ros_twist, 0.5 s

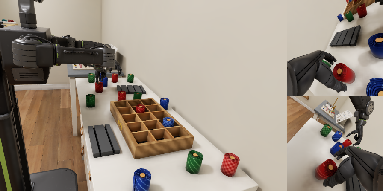R 401 252 78, 0 0 -100, 43 90 0, 68, tips 13 -1 105, 20 80 106, 5 79 105, -8 34 55, -18 33 50. L 559 464 78, 0 0 -100, -71 70 0, 67, tips 12 1 105, 20 -79 106, 5 -79 105, -8 -33 56, -17 -33 50. Base. Camera 206 -1014 488, 36 86 -36, 93 -36 9

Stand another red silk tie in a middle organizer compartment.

right_twist: {linear: {x: 0.000, y: 0.000, z: -0.015}, angular: {x: 0.00, y: 0.00, z: 0.00}}
right_gripper: {position: 0.055}
right_thumb: {thumb_x: 0.000, thumb_y: 0.017, thumb_z: 0.000}
right_index: {index_x: -0.002, index_y: -0.011, index_z: 0.000}
right_middle: {middle_x: 0.000, middle_y: -0.012, middle_z: -0.002}
right_ring: {ring_x: 0.000, ring_y: 0.000, ring_z: 0.000}
right_little: {little_x: 0.000, little_y: 0.000, little_z: 0.000}
left_twist: {linear: {x: 0.000, y: 0.000, z: -0.016}, angular: {x: 0.00, y: 0.00, z: -0.02}}
left_gripper: {position: 0.057}
left_thumb: {thumb_x: 0.000, thumb_y: -0.002, thumb_z: 0.000}
left_index: {index_x: 0.000, index_y: 0.001, index_z: 0.000}
left_middle: {middle_x: 0.000, middle_y: 0.004, middle_z: 0.000}
left_ring: {ring_x: -0.002, ring_y: 0.000, ring_z: 0.001}
left_little: {little_x: 0.000, little_y: 0.002, little_z: 0.000}
cmd_vel: {linear: {x: 0.000, y: 0.000}, angular: {z: 0.000}}
